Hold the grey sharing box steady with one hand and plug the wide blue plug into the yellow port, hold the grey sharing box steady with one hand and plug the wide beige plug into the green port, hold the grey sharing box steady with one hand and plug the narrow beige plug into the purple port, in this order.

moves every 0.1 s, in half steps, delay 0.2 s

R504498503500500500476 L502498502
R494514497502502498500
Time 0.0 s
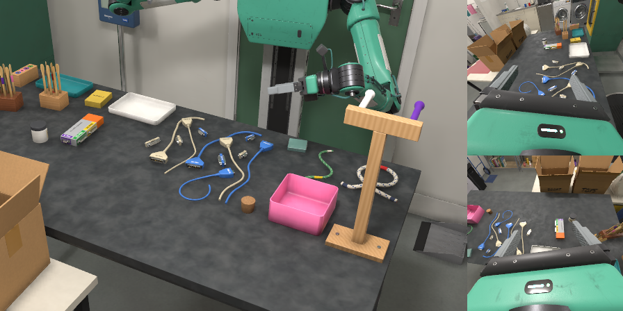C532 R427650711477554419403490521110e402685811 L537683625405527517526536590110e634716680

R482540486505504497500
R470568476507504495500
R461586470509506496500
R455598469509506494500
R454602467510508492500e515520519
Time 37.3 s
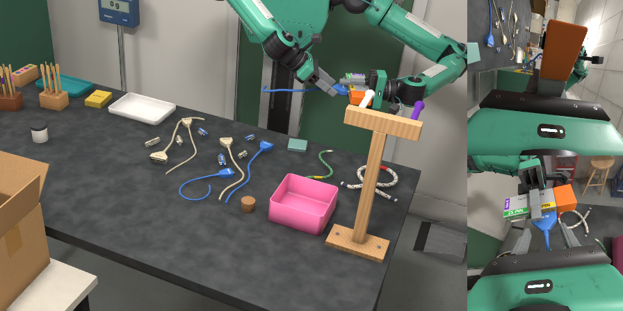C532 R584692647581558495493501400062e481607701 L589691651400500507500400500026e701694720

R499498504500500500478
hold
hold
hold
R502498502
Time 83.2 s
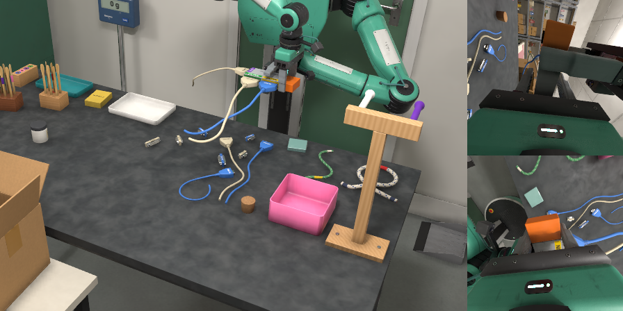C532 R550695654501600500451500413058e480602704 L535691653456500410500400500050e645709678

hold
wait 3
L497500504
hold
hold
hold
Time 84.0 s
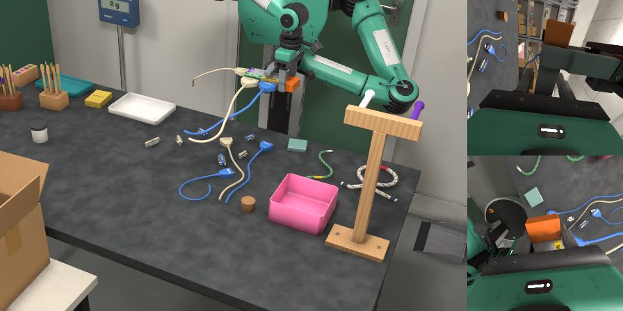C532 R550695654501600500451500413058e480602704 L535692653456500410500400500050e645709678

R483496480500498502500 L505498517500500500505
R463496460501494504500e496516491 L510498531
R428496462501480506500 L515498538e507504505
R400494479499466506500 L519498540e507504505
R383490506499458504500 L515498538
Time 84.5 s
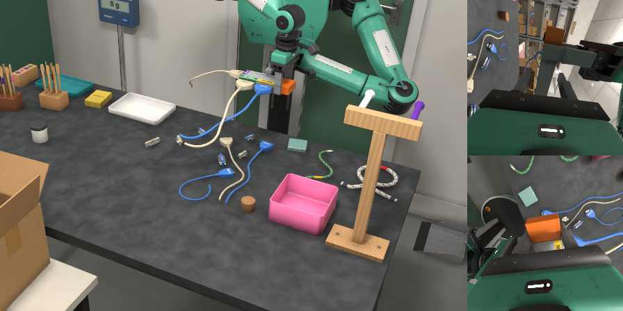C532 R542695647499600500458500409058e476604703 L537691658456500410500400499055e646710679

R380490530501454504500 L509498528
R382490540499450504500 L505498515
R382488540500450502500e400504552
R380490540502450502500e405506557
R383494538501452504500e411514560
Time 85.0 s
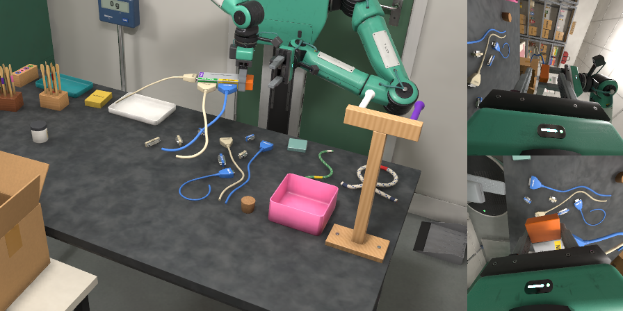C532 R509693653498600498502498400058e448605715 L539691664456500410500400499055e647712681

R383498536499456504500e414522563
R381502536500458502500e418526567
R379506536502460502500e421530570
R381508536500462502500e421548570
R381508536499462504500e425560571
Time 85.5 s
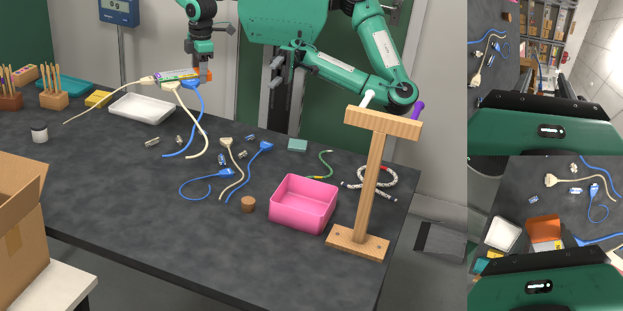C532 R476694662499600498543499410058e423612734 L539691664456500410500400500055e647712681

R381508534499462504500e437552573
R381508534500462502500e449542576
R383510534500464502500e455542573
R386516533500466502500e458558567
R386524531500468502500
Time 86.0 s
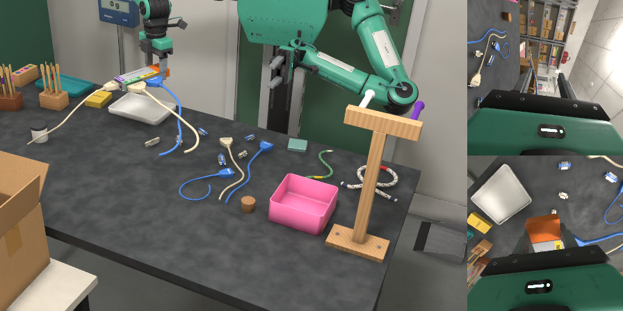C532 R443698671499600498573499432058e405626755 L539691664456500410500400500055e647712681

R387534527498474502500
R391540526498480502500
R393546526500480502500
R395550524498480502500
R408566521497484504500
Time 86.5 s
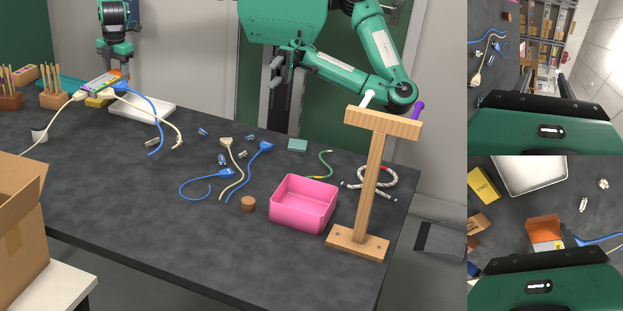C532 R412709678500600498588499452058e398639770 L539691664456500410500400500055e647712681

R429584517497488504500
R462602509
R487612504
R502600500
R506580499
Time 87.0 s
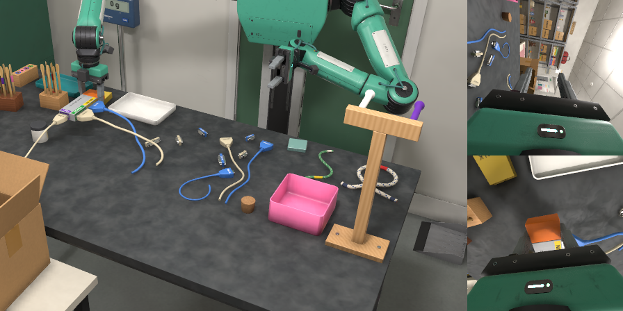C532 R395735681499600498592500460058e396648770 L539692664456501410500400499055e647712681

R506550499
R504528501
R504510499
hold
hold
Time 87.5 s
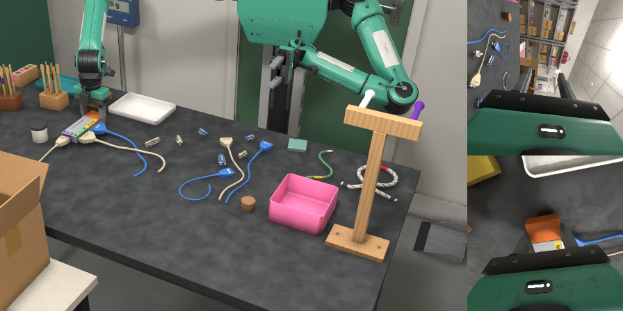C532 R395749681499600497592499460058e397653767 L539691664456500410500400500055e647712681

hold
R502496502
hold
L506498501
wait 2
R502494500
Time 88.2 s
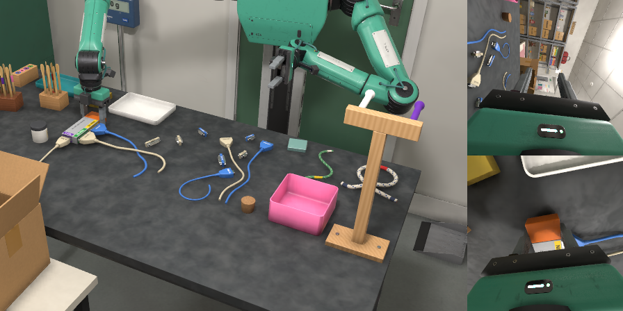C532 R395749681499600497592499460058e397653767 L539691664456500410500400500055e647712681

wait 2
R504498501
hold
R502500500e500508500
R502500500e498514498
R502500502
R502494502
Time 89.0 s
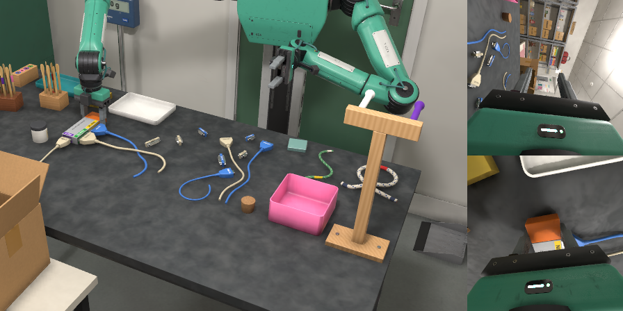C532 R395750681499600497592499460058e397654767 L540692664456500410500400499055e647712681

hold
R502494500
hold
hold
hold
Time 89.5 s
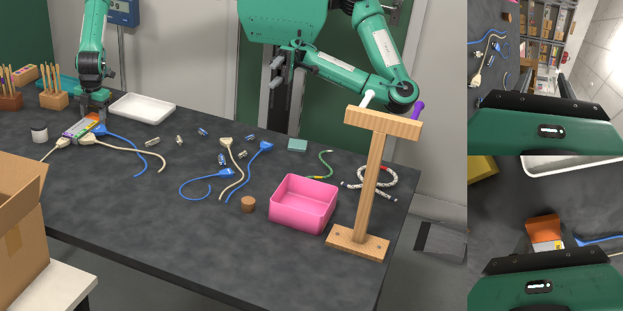C532 R395750681499600497592499460058e397654767 L539691664456500410500400500055e648711681

R502498500
hold
hold
R502500502500498500519
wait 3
R504492501
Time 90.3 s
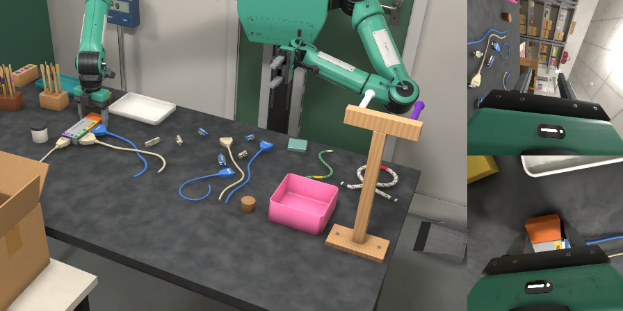C532 R395750681499600497592499461077e397654767 L539691664456500410500400500055e648711681

R504470501
R503444505
R503420515
R507406526e496472542
R510408534
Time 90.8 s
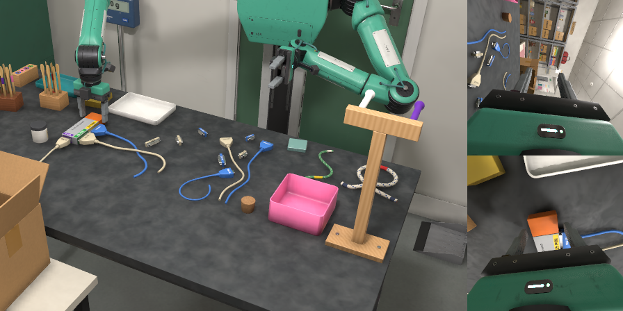C532 R395739682499600497592499461077e396652772 L539692664456500410500400500055e648711681

R511416537
R510434533
R508452524
R506474513 L502500500
R503490505
